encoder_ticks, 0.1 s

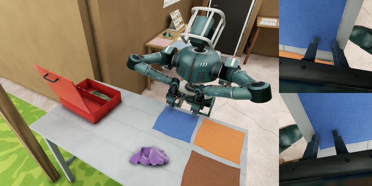R joints 103 22 -114 132 86 -68 18, 271 -61 29, 1 0 -100, 100 1 1, 34. L joints 107 30 -120 139 84 -64 18, 257 102 29, 0 -1 -100, -100 -1 0, 33. Torso joints 359. Base. Camera 1124 243 833, -66 -45 -60, -55 84 -2
3219,2303,750,3555,3024,1272,2250,34,3269,2388,679,3634,2998,1317,2250,33,359,0,0,2048

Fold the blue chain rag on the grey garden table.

3204,2297,737,3554,3000,1279,2262,34,3260,2378,658,3632,2972,1331,2264,33,359,0,0,2048
